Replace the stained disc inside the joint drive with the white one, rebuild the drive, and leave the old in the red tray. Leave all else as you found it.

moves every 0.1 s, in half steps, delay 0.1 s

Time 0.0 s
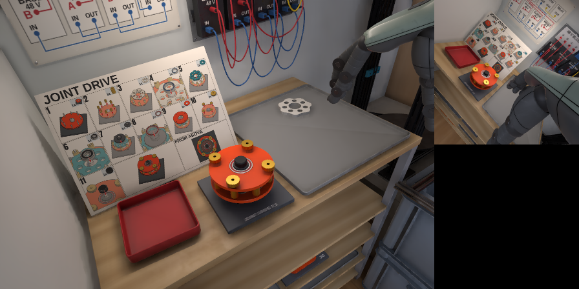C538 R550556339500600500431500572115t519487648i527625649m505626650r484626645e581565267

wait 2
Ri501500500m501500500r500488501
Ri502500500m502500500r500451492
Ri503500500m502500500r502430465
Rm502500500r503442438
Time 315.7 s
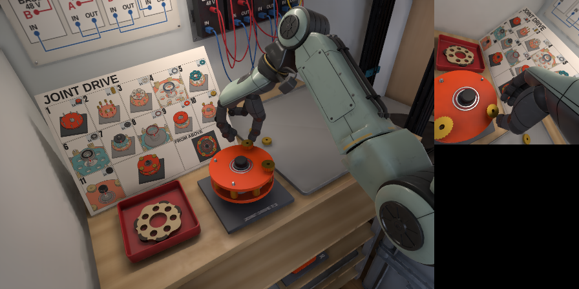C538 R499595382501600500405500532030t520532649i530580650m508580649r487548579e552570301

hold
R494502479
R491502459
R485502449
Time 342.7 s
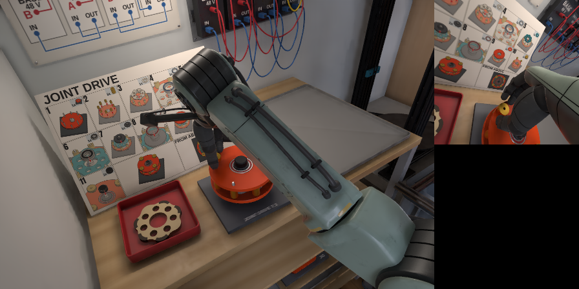C538 R483595365500600500495500600035t519529648i531584650m508583650r487549580e544574282

R501500498499444502500
R500500500499466502500
hold
R499500502500498500500
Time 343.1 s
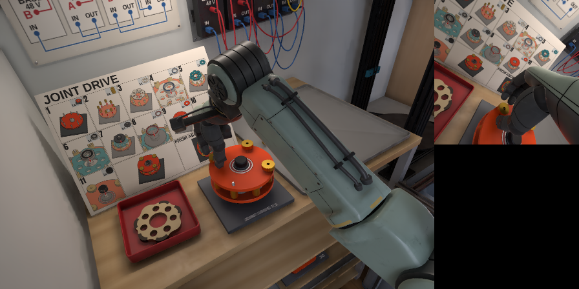C538 R483595365500600500463500593036t519529648i531584650m508583650r487549580e549575281

R500500500
hold
hold
R500504500
R497508501t500501500i500499500m500498500
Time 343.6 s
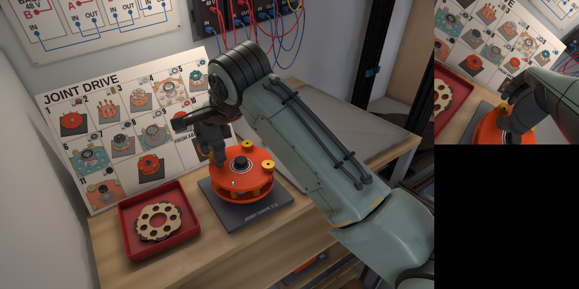C538 R483595365500600500462500593036t519529648i531584650m508583650r487549580e549575281

Rt500504500i500496500m500495500
Rm500495500
Rt500503500i500496500m500495500
Rt500503500i500496500m500495500
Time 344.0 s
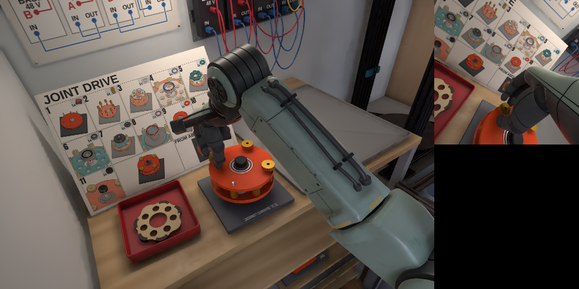C538 R482596365500600500463500593029t520532648i531580650m508579650r487549580e550575281

Rt500503500i500496500m500495500
Rt500503500i500496500m500495500
Rt500498500i500496500m500500499
Ri500496500m500500499
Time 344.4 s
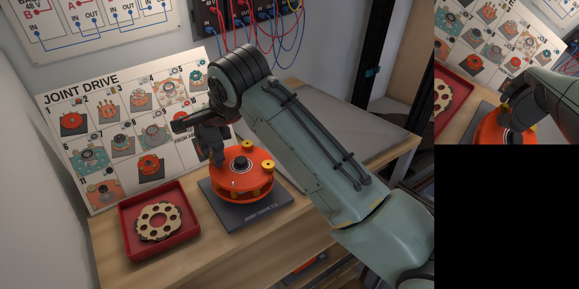C538 R482596365500600500463500593022t520534649i531576650m508575651r487549580e550575281

Ri500495500
Rt501509499i499497499m500495499
Rt503528492i498489496m499487495r500500497
Rt505543482i497480491m499479490
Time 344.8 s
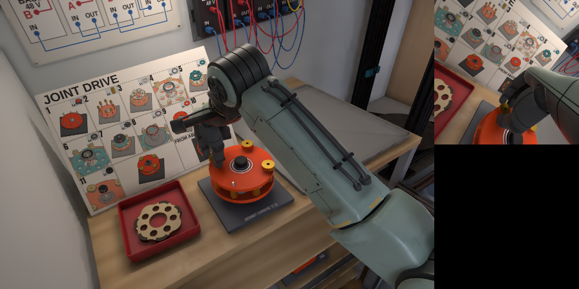C538 R482596365500600500463500593021t520533648i531573650m508575650r487549580e550575281

Rt504537484i497482492m499482491r500500496
R500500500500504500500t503531488i497485494m499484493r500500497
R500500500500520500500r500500497
R500500500500538500500r500500497
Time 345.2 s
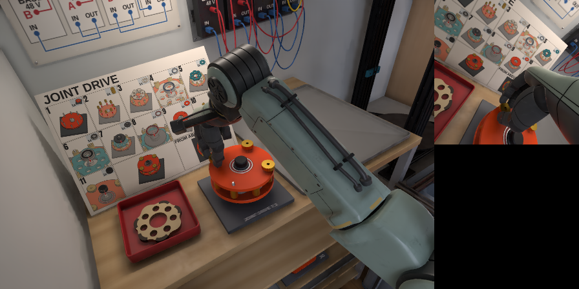C538 R482596365500600500464500593017t519537648i530572649m508574649r487549575e550575280

R502500501500546500500t506536485i497483493m499481491r500501497
R502500501500548500500t508540482i497480492m499478489r500501497
R502500501500548500500t510544479i497479491m499476487r500501497
R502498501500548500500t511543479r500501497
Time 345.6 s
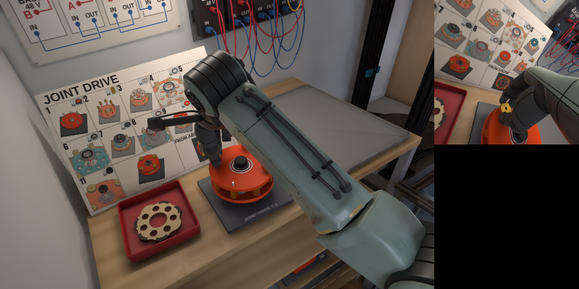C538 R482596365500600500494500600016t515538648i531571649m506574650r487550571e546574281

R501498503500548500500i495479491m503479489r500501497
R501498504501548498500t513541480i493478490m506484492r500501498
R501498504499548497500
R501498504498546499500i493479491m503480490
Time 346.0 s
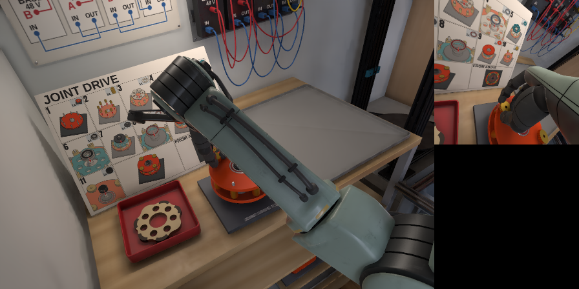C538 R482596364500600501530499595012t514540647i534571649m503572648r486551568e539572284

R499498504500528500500t513541480i495473488
hold
R502498501498502499500
R502500501
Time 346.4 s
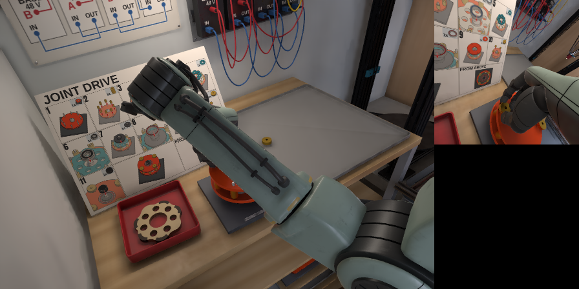C538 R482596365500600501550499587014t512539647i528574650m503571648r486551567e535570287

Rt513532487i499479492m503485492
R503498499t504512497i500493498m502495498
R503500499t499500500i499500500m500501500
R502500501t499500500i499501500m499501500
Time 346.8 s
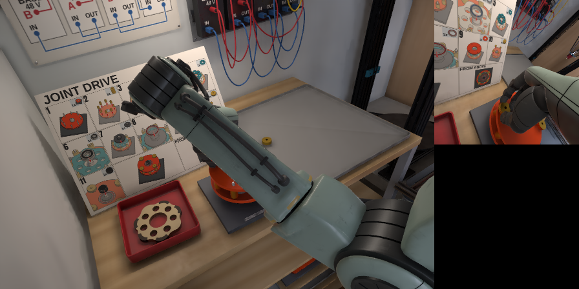C538 R482596365500600501550500587015t513538647i530574650m504571648r486551567e534570287

R503500499500496500500t500500499i499501500m499501500
R501500498500468500500t500500499
R500500500498436499500t500498499i499502499m499503500
R502500501500422500500t503494500i500505499m501508500r500499503
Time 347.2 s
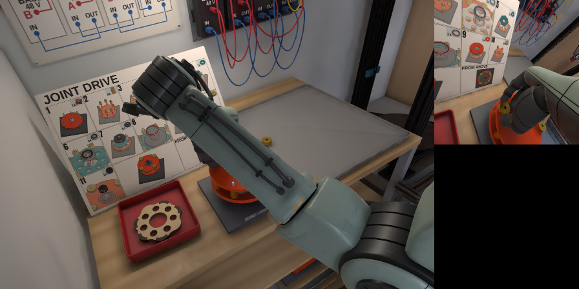C538 R483596365500600500541500591020t512536647i529577650m503572649r486551567e537571286

R503500499499422502500t505494502i501506500m503509501r500498507
R501500498499424502500t505497501i502503500m504505501r500497508
R498500499501428503500t504500501i502500500m503501501r500499507
R500500500501452503500i501498500m502500500r500500505
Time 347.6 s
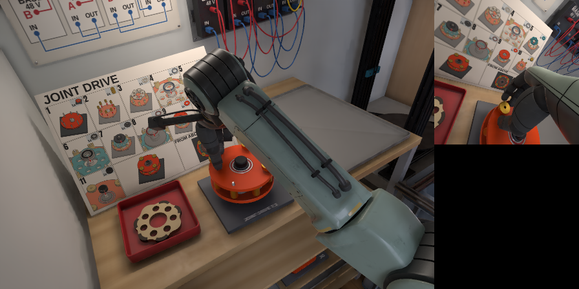C538 R483596365501600499483501599033t517530648i529583650m505581649r487549574e547574281

Rm502500500
Rr500500502
hold
hold
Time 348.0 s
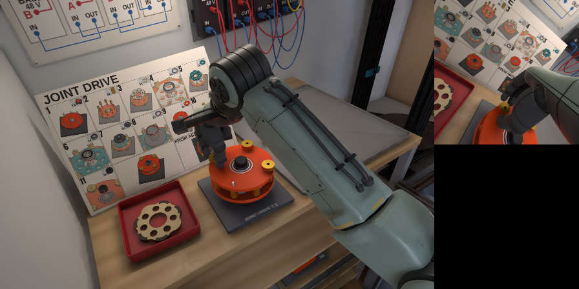C538 R483596365500600500463500593031t519531648i530581650m508581649r487549579e550575280

R497500501
hold
R497498501t501503500i500497500m500496500
Rt501504500i500496500
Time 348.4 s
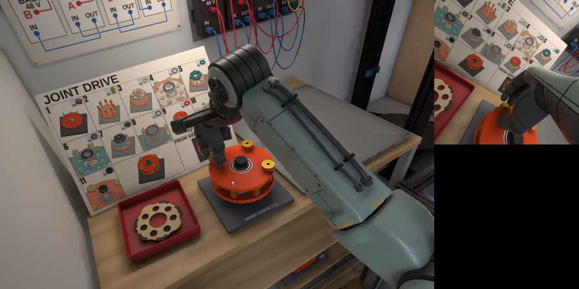C538 R482596365500600500463500593031t519531648i530581650m508581649r487549579e550575280

Ri500496500m500496500
R500500500t500503500i500496500m500496500
Rt500498500i500496500m500495500
Ri500496500m500501500
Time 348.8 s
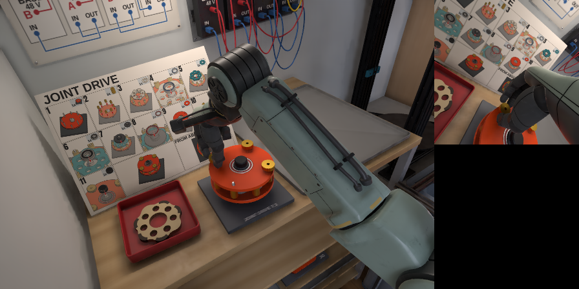C538 R482596365500600500463500593023t519534648i530575650m508576650r487549579e550575281

Ri500496500
Rt500505500i500498500m500497499
Rt502522494i499491497m499488496r500500498
Rt504537486i497483493m499481492r500500496
R500500500t504533487i497484493
